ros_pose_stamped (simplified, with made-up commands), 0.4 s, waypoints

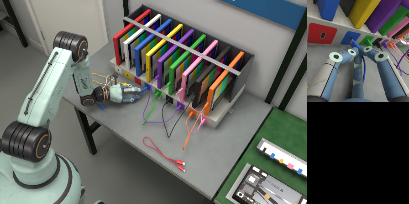R 545 6 41, 79 -59 -18, -59 -81 7, 0, tips 0 -5 148, 7 4 148, -7 4 148. Base. Camera -179 -655 1205, 48 38 -79, 61 -79 -1
pose: {position: {x: 0.5450, y: 0.0065, z: 0.0410}, orientation: {x: 0.735, y: -0.217, z: 0.602, w: 0.223}}
gripper: {position: 0.0000}
thumb: {thumb_x: 0.0000, thumb_y: -0.0052, thumb_z: 0.1476}
index: {index_x: 0.0073, index_y: 0.0043, index_z: 0.1476}
middle: {middle_x: -0.0074, middle_y: 0.0042, middle_z: 0.1476}
base: {forward: 0.0000, left: 0.0000, turn_left: 0.000}

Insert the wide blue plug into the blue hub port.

pose: {position: {x: 0.5505, y: 0.0059, z: 0.0406}, orientation: {x: 0.738, y: -0.216, z: 0.600, w: 0.220}}
thumb: {thumb_x: 0.0000, thumb_y: 0.0027, thumb_z: 0.1437}
index: {index_x: -0.0030, index_y: -0.0013, index_z: 0.1418}
middle: {middle_x: 0.0030, middle_y: -0.0012, middle_z: 0.1419}
base: {forward: 0.0000, left: -0.0002, turn_left: 0.000}
